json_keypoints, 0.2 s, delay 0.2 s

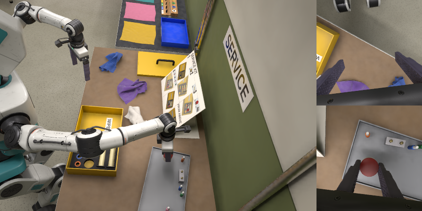R 553 -558 89, 14 -11 -98, -63 -77 0, 44. L 437 55 183, 0 0 -100, 0 100 0, 128. Base. Camera 61 -891 1131, 47 44 -77, 78 -61 13
{"right": {"points": [536.7, -544.7, 207.5, 573.3, -533.2, 89.5, 533.0, -582.5, 89.3]}, "left": {"points": [437.2, 55.0, 303.5, 437.1, 128.9, 183.5, 437.2, -19.1, 183.5]}, "base": [0.0, 0.0, 0.000]}

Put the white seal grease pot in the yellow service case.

{"right": {"points": [488.7, -507.6, 234.7, 524.1, -507.6, 116.4, 477.4, -541.9, 116.6]}, "left": {"points": [436.9, 54.9, 303.6, 436.9, 128.8, 183.6, 437.0, -19.2, 183.6]}}
